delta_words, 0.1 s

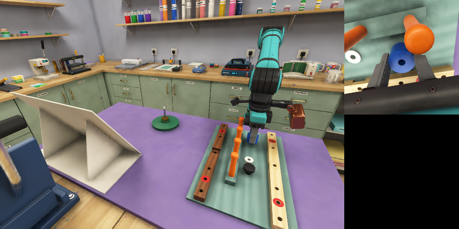R 295 392 527, 0 100 0, 39 -1 92, 38. Camera 440, -2 47 88, 100 5 0

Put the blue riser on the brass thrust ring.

R up 29 close 9
